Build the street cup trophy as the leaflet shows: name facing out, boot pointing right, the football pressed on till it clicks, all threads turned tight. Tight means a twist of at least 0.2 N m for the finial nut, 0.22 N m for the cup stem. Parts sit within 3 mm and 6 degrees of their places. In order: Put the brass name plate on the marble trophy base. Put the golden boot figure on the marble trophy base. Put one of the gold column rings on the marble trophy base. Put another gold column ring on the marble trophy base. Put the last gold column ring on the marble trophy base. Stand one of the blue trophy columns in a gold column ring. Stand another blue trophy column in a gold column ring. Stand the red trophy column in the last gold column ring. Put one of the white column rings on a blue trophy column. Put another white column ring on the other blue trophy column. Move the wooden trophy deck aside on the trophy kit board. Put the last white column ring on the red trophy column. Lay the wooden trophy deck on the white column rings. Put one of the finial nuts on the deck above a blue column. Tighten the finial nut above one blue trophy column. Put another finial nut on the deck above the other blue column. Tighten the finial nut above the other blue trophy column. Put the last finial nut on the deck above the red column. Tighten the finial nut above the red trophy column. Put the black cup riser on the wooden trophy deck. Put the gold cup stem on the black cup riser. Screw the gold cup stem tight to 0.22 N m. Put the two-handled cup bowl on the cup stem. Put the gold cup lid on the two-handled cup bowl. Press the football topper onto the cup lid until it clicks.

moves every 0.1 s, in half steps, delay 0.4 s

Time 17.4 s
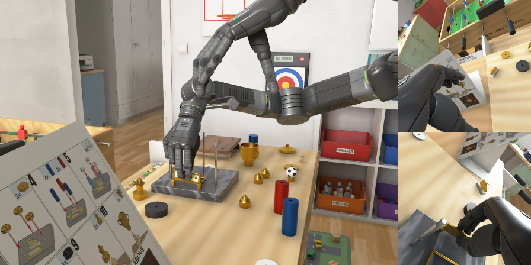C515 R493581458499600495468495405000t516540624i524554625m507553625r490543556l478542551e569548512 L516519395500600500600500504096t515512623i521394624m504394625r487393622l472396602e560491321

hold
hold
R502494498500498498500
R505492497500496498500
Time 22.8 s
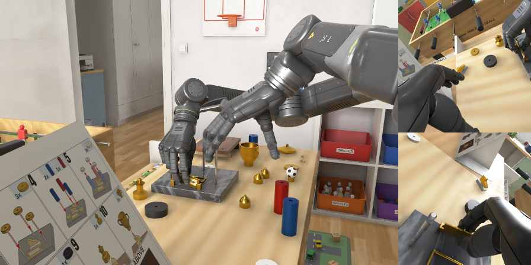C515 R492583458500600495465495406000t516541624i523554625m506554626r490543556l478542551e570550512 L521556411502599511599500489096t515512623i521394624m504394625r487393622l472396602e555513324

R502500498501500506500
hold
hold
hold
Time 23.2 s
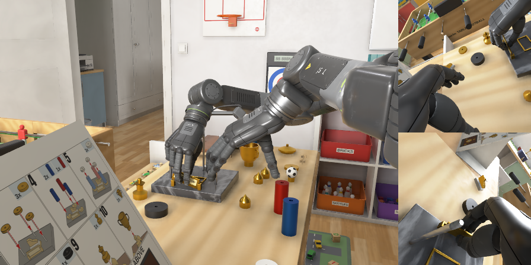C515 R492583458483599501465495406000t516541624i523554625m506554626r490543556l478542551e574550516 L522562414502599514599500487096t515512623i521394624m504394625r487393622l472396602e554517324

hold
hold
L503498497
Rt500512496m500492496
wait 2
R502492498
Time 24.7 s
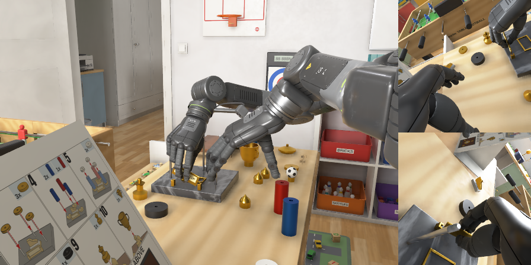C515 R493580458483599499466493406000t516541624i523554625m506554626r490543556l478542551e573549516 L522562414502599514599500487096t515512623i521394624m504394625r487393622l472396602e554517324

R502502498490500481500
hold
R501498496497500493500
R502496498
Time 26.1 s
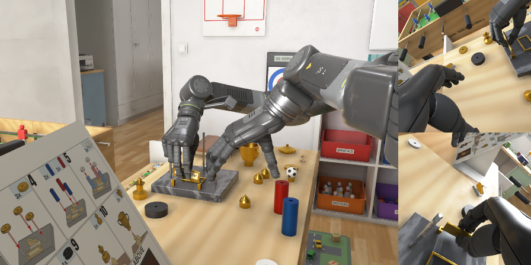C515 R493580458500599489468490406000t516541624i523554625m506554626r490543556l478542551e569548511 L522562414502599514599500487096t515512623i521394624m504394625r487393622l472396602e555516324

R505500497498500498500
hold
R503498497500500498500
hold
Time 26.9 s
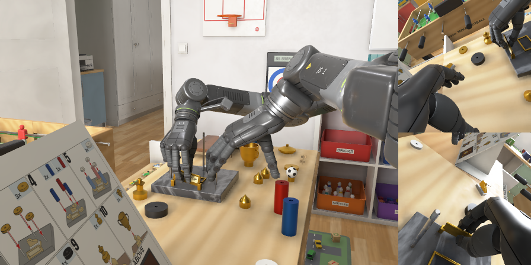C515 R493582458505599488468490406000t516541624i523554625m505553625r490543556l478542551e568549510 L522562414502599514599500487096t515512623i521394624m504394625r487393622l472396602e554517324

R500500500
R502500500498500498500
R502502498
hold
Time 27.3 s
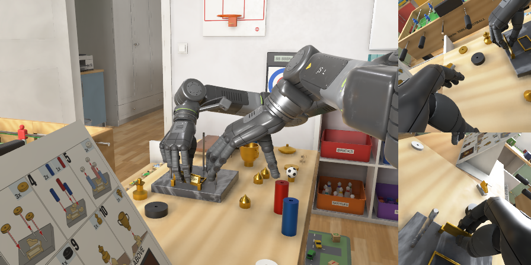C515 R493582458508599487469490405000t516541624i523554625m505553625r490543556l478542551e566549508 L522562414502599514599500487096t515512623i521394624m504394625r487393622l472396602e555517324

R502502498
hold
hold
hold
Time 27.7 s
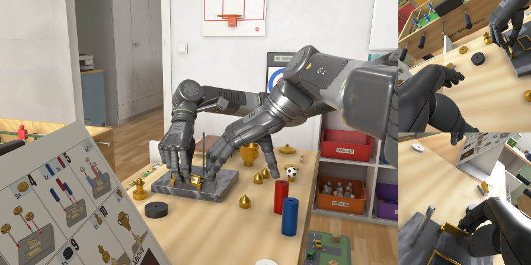C515 R493583458509599486469489405000t516541624i523554625m505553625r490543556l478542551e566549508 L522562414502599514599500487096t515512623i521394624m504394625r487393622l472396602e555516324

R500496498501500496500
R498494498501502494500
R498492498504504493500
R498492498504504493500t500513495i498493497m500493497
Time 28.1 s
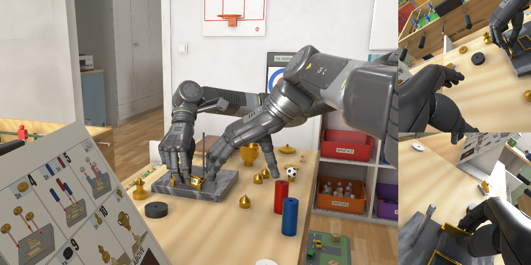C515 R493583458509599486469489405000t516541624i524554625m505553625r490543556l478542551e566549508 L522562414502599514599500487096t515512623i521394624m504394625r487393622l472396602e555517324

R500492498504504493500
R501494496503504495500
hold
hold
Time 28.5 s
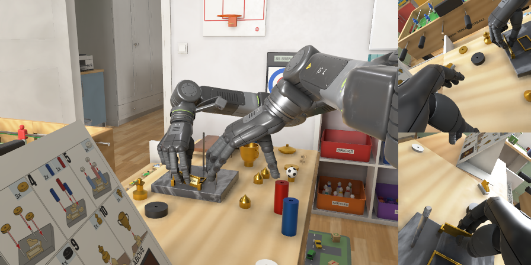C515 R492583458512598487467492406000t516540624i523554625m505553625r490543556l478542551e565548507 L522562414502599514599500487096t515512623i521394624m504394625r487393622l472396602e554517324

R502496498
hold
hold
R505496497
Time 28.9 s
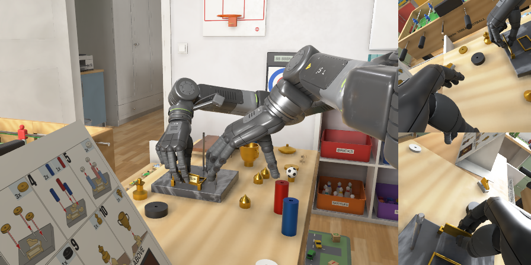C515 R492582458515598489465495406000t516540624i523554625m506553625r490543556l478542551e564547506 L522562414502599514599500487096t515512623i521394624m504394625r487393622l472396602e554517324

hold
R507498497
R507498497
hold
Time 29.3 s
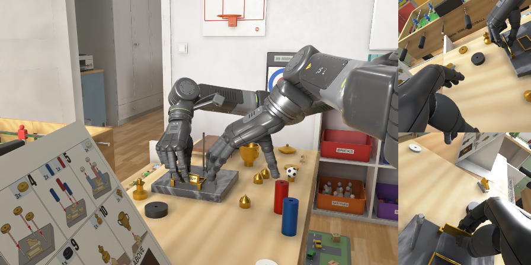C515 R492582458515598489465494406000t516540624i523554625m506553625r490543556l478542551e564547506 L522562414502599514599500487096t515512623i521394624m504394625r487393622l472396602e555516324

hold
hold
hold
R502500498
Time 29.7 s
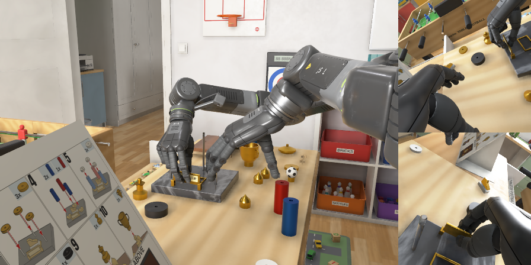C515 R493582458515598489465494406000t515541624i523554625m506553625r490543556l478542551e565547507 L522562414502599514599500487096t515512623i521394624m504394625r487393622l472396602e555516324

R502502498
R503504497
R503504497
R502504498502500502500
Rt502513495i500495498
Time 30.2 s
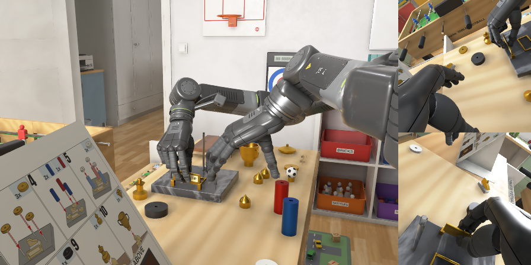C515 R493582458515598489465494406000t515541624i523554625m506553625r490543556l478542551e565547507 L522562414502599514599500487096t515512623i521394624m504394625r487393622l472396602e554516324

hold
R503498497
hold
hold
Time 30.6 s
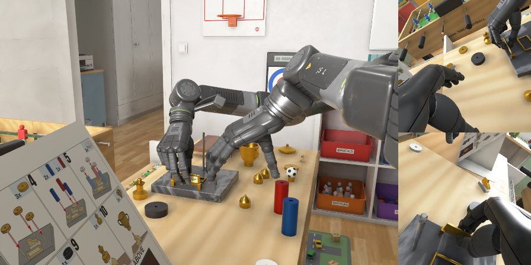C515 R493583458514598489465495406000t515540624i523554625m506553625r490543556l478542551e565548507 L522562414502599514599500487096t515512623i521394624m504394625r487393622l472396602e554517324

R505502497499500504500
R505506497501500506500
R504508499502500509500
R504506499502500509500
R504506499500500508500
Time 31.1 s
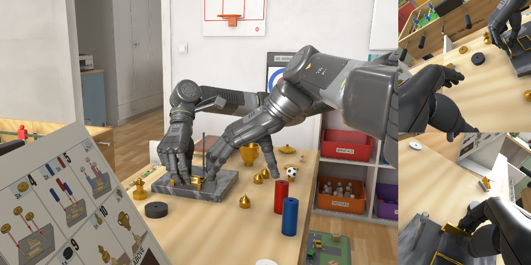C515 R493584458513599489465494406000t516540624i524554625m506553625r490543556l478542551e565548507 L522562414502599514599500487096t515512623i521394624m504394625r487393622l472396602e555516324

R504504499501500506500
R502502498
hold
hold
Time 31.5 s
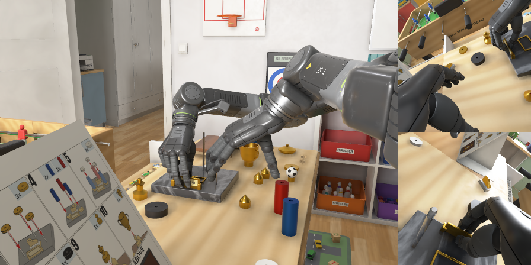C515 R493585458508599490466493406000t516541624i524554625m506554625r490543556l478542551e567550509 L522562414502599514599500487096t515512623i521394624m504394625r487393622l472396602e554516324

Rt501507498i499497499m500496498
Rt500501500i500500501m500500501
R502500498t500499500i500501500m500501500
Rt500499500i500502500m500502500
Rt500498499i500503499m500503500
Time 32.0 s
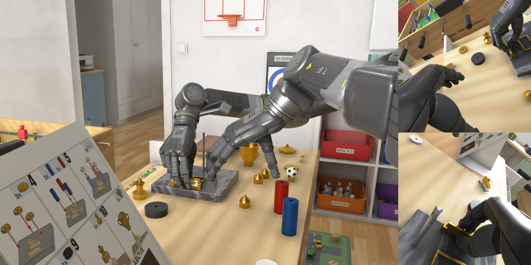C515 R493585458507599490466493406000t516540624i524554625m506554625r490543556l478542551e568550509 L522562414502599514599500487096t515512623i521394624m504394625r487393622l472396602e555517324

Rt500498500i500503500m500504501
Rt500492500i500507500m500510500r500498503l500499503
Rt499490500m500512500r500497504
Rt499489500m500511500r500498506l501498506
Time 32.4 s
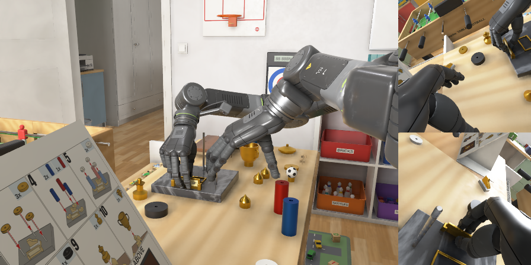C515 R493586458507599490466493406002t516538624i524556625m506555625r490543556l478542551e568550509 L522562414502599514599500487096t515512623i521394624m504394625r487393622l472396602e554517324

Rt499490501m500502501l500499503
Rt499492501r500500503
Rm500497500r500500502l500500502
Rt499494501r500500502
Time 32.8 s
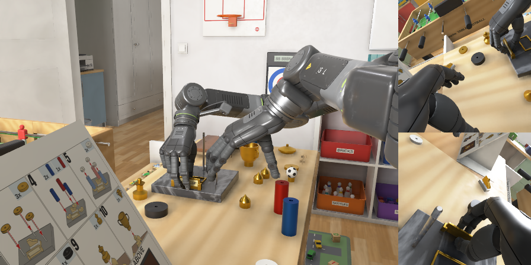C515 R493586457507599490466493406016t515532623i524563625m506566625r490540560l478540554e568550509 L522562414502599514599500487096t515512623i521394624m504394625r487393622l472396602e555517324

R502498500t499495502r500500502
R502484500r500500502l500500502
R502462500
R499438496500502502500t500500501
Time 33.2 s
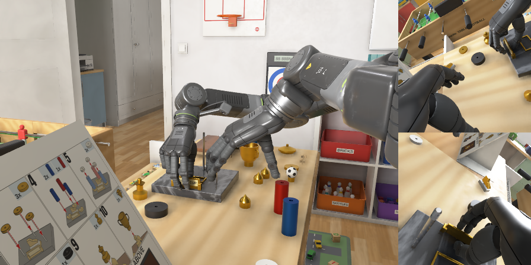C515 R493586457507599490466493406019t515529623i524563625m506564625r490540564l478540557e568550509 L522562414502599514599500487096t515512623i521394624m504394625r487393622l472396602e555517324

R497428487500504502500t501504499l501500501
R489432467502512502500t501505499e479470491
R474442441504522501500e472472478
R462458420506530501500t500502500
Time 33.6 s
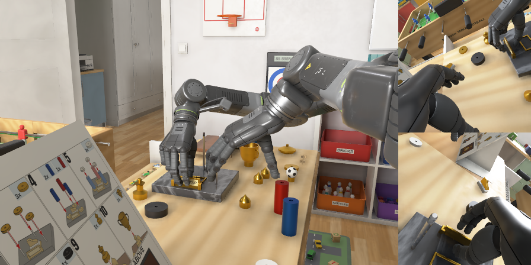C515 R493578457506599490465493407023t514525625i524563625m506564625r490540566l478540559e567548510 L522562414502599514599500487096t515512623i521394624m504394625r487393622l472396602e554517324

R457474407505536503500
R454486402505540503500
R454496400505540503500
R452504401505540503500
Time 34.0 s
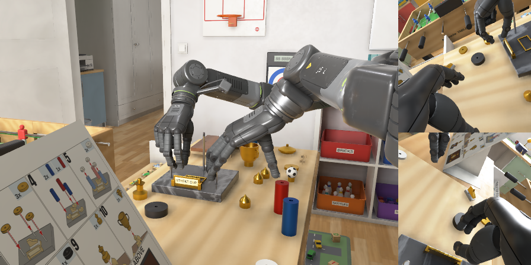C515 R487569446504600492451495413018t515530624i524563625m506564625r490540566l479539560e562543506 L522562414502599514599500487096t515512623i521394624m504394625r487393622l472396602e555517324

R452512401505540503500
R452516401506540501500
R454524402508540502500
R457532409508538502500
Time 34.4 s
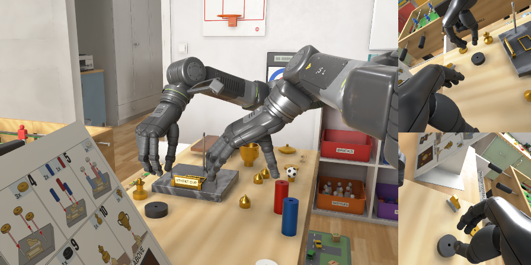C515 R477568427501600495430497429018t515530625i524563625m506564625r490540566l479539560e555541493 L522562414502599514599500487096t515512623i521394624m504394625r487393622l472396602e554516324

R462542420506534501500
R473544445504524501500
R488546473
R497536493
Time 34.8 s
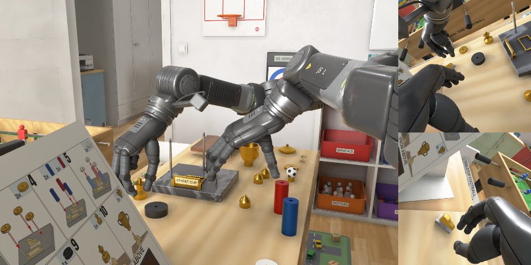C515 R468574409500600499414500449018t515530625i524563625m506564625r490540566l479539560e549539474 L522562413502599514599500487096t515512623i521394624m504394625r487393622l472396602e554516324

R502522502
hold
R502498500500502500500
hold
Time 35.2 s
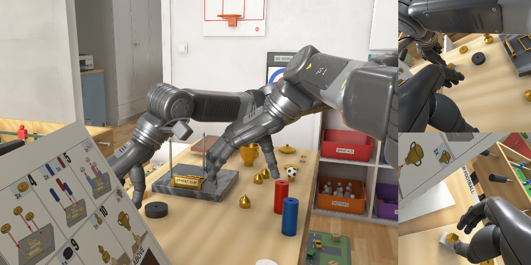C515 R465582404500600500410500455018t515530625i524563625m506564625r490540566l479539560e548540464 L522562413502599514599500487096t515512623i521394624m504394625r487393622l472396602e554516324

hold
hold
hold
R503498503
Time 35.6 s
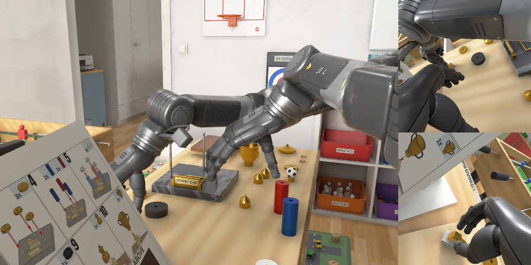C515 R465582404500600500410500456018t515530625i524563625m506564625r490540566l479539560e548540463 L522562413502599514599500487096t515512623i521394624m504394625r487393622l472396602e554516324

hold
hold
R502496502
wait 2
Rt500497500i500503500m500503500
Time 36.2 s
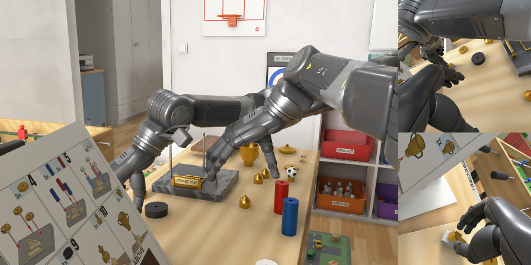C515 R465582404500600500410500456018t515530625i524563625m506564625r490540566l479539560e548541464 L522562413502599514599500487096t515512623i521394624m504394625r487393622l472396602e554516324

Rt500493500i500507500m500507500
hold
hold
hold
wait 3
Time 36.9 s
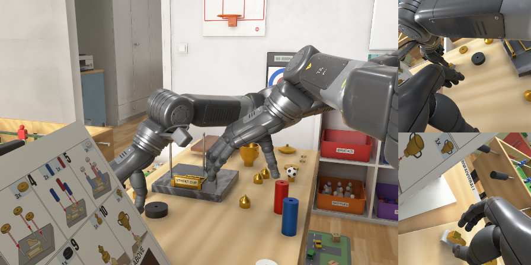C515 R465582404500600500410500456032t515524625i524570625m506571625r490540566l479539560e548540464 L522562413502599514599500487096t515512623i521394624m504394625r487393622l472396602e554516324

R502516498
R502534498
R504538499
R502526500e504508499
R502510500
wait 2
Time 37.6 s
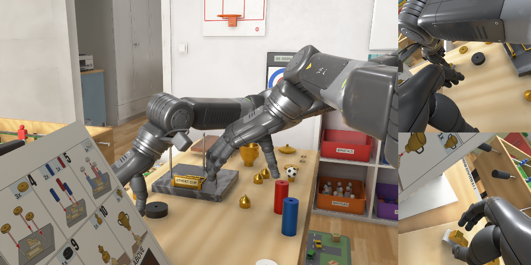C515 R465587404500600500410500456032t515523625i524570625m506571625r490540566l479539560e549543463 L522562413502599514599500487096t515512623i521394624m504394625r487393622l472396602e554516324

Rt500504500i500498500m500497500
Rt500507500i500496500m500495500
hold
Rt500505500i500496500m500495500
Rt500504500i500496500m500495500
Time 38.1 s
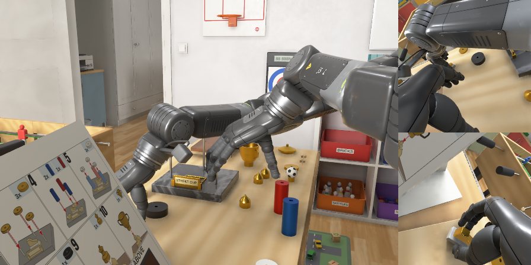C515 R465589404500600500410500456031t515524625i524570625m506570625r490540566l479539560e549543463 L522562413502599514599500487096t515512623i521394624m504394625r487393622l472396602e554517324

Rt500505500i500496500m500495500
Rt500505500i500496500m500495500
Rt500500499i500496500m500500499
Ri500495500m500501499
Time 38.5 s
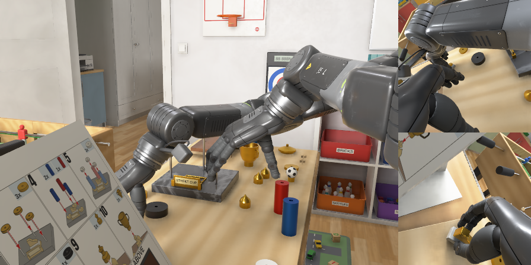C515 R465589404500600500410500456018t515531625i524565625m506564625r490540566l479539560e549543463 L522562413502599514599500487096t515512623i521394624m504394625r487393622l472396602e554517324

Ri500495500
Rt500499500i500494500
Ri500498499
Rt501512497i498494497m500495498r500500499l500500499
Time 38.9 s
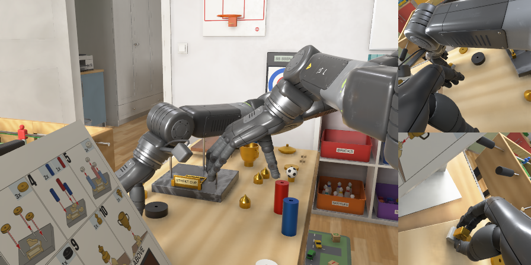C515 R465589404500600500410500456014t515532624i524561626m506562625r490540566l479539560e549543463 L522562413502599514599500487096t515512623i521394624m504394625r487393622l472396602e554517324

Rt503525491i497489495m500489496r500500497l500500497
Rt504532486i497484494m499485494
R502496500t504529487i497484493r500500497
R502490500i497482492m499485493r500500497l501500498
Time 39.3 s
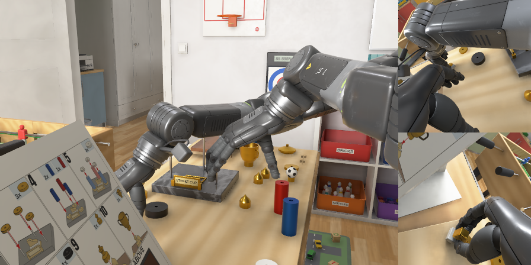C515 R465589404500600500410500456013t515532624i524558625m506563624r490540566l479539560e549543463 L522562413502599514599500487096t515512623i521394624m504394625r487393622l472396602e554517324

R503480505500504500500l501501498
R506472510498508502500r500500497l501501498
R512472519498520502500r500500497l500500498
R516478530500530500500
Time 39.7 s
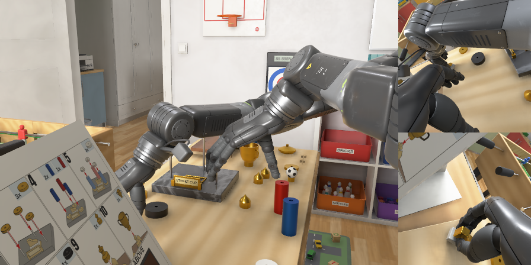C515 R465588404500600500410500456008t514536623i523559625m505560624r490540562l479540557e549543463 L522562413502599514599500487096t515512623i521394624m504394625r487393622l472396602e554517324

R519480537500536500500r499501497l500500498
R520480541500540500500
R520482541500542500500
R520484539500542498500r500501499l500501499e502496521
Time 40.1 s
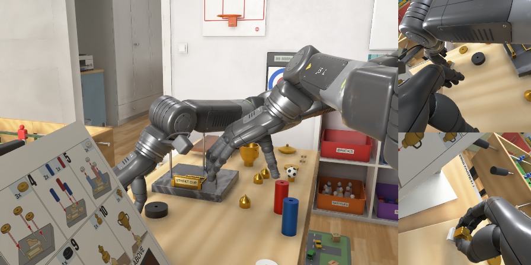C515 R467584407500600499406500467008t514536623i524558625m505560624r491540559l479540554e549543468 L522562414502599514599500487096t515512623i521394624m504394625r487393622l472396602e554517324

R520484539500540498500
R522484540500540498500
R522484540500542500500r500502499l500501499
R522486540500542500500
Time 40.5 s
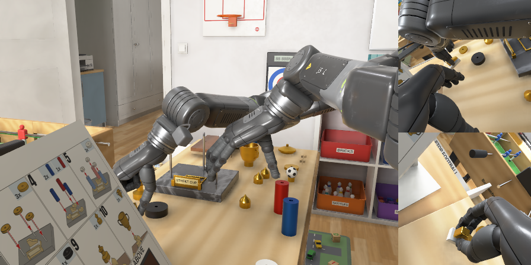C515 R470581415500600499400500494008t514536623i524558625m505560624r490541557l479541552e550544474 L522562414502599514599500487096t515512623i521394624m504394625r487393622l472396602e554517324

R520486539502540500500
R520486539502540498500
R520486539500542498500
R520486539500542498500
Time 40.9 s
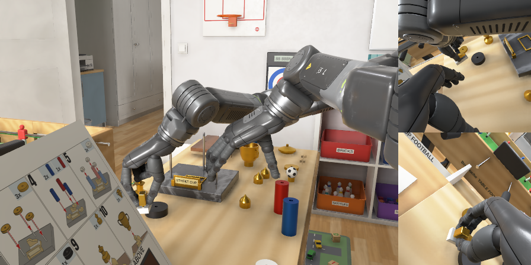C515 R474579422500600499402500518008t514536623i524558625m505560624r490542556l478542551e551544477 L522562414502599514599500487096t515512623i521394624m504394625r487393622l472396602e554517324

R520488541500540500500
R522486540500540500500
R522486540500542500500e499494504
R520488537500542498500
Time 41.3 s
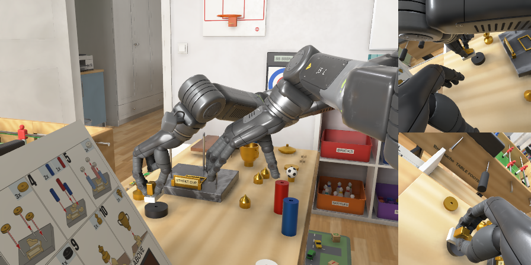C515 R478576431500600499412500548008t514536623i524558625m505560624r490543556l478542551e551544478 L522562414502599514599500487096t515512623i521394624m504394625r487393622l472396602e554517324

R520488539502540498500
R520490539500540498500
R520490539500540500500e499490506
R520490539500542500500e491456523
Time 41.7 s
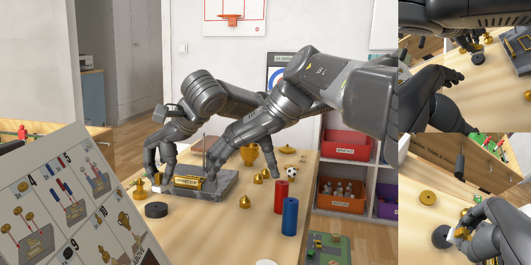C515 R481574438500600499429500570008t514536623i524558625m505560624r490543556l478542551e551544479 L522562414502599514599500487096t515512623i521394624m504394625r487393622l472396602e554516324

R520490539502542500500e488426534
R522490542500542498500e489420532
R522490542500542500500e492428525
R520492541500542500500e496438520
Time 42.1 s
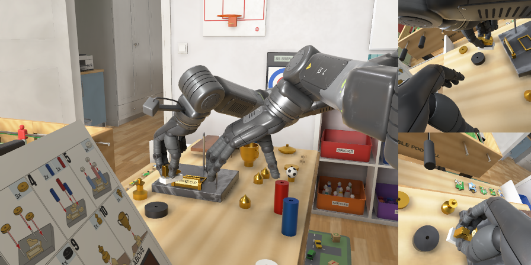C515 R485573445500600499447501585008t514536623i524558625m505560624r490543556l478542551e551541481 L522562414502599514599500487096t515512623i521394624m504394625r487393622l472396602e554516324

R520494541500542500500e497446514
R520494541500542498500e500454510
R522496540500540498500e502460511
R522500540500540500500e502468511
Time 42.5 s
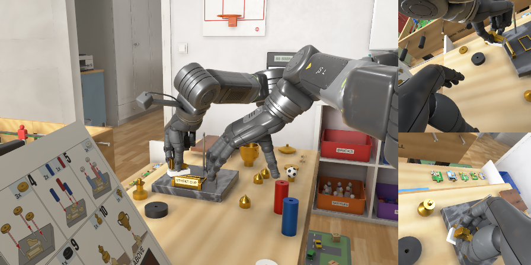C515 R488572453499600500473500596008t514536623i524558625m505560624r490543556l478542551e549527487 L522562414502599514599500487096t515512623i521394624m504394625r487393622l472396602e554517324

R520504539500540500500e502474509
R520506537500542500500e503482507
R519512535500538500500e503494507
R516520530500532500500t506527488i496482492m500486492e503502507
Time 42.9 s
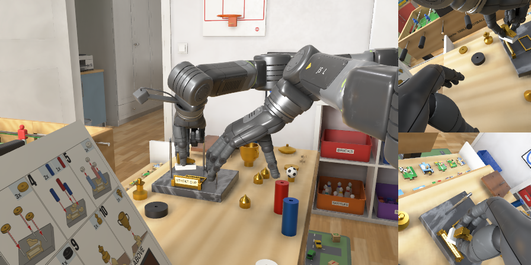C515 R492571461500600500500500600008t514536623i524558625m505560624r490543556l478542551e549519490 L522562414502599514599500487096t515512623i521394624m504394625r487393622l472396602e554517324

R512532521498522498500e500506502
R508536510498512498500e497504495
R505524503e497502493
R502508498
